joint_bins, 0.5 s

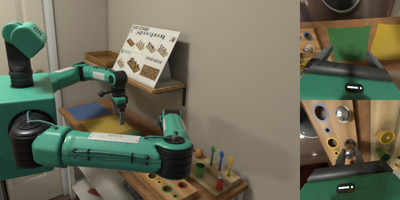R joints 91 34 -99 100 -90 82 -37, 584 -129 92, -1 0 -100, 98 22 -1, 29. L joints 87 51 -80 125 93 -97 75, 460 199 178, 0 0 -100, 0 100 0, 110. Torso joints 591. Base. Camera 116 -977 741, 38 86 -35, 92 -39 3

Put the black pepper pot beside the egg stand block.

125 127 127 127 126 126 129 53 128 128 128 128 128 128 128 255 128 128 128 128
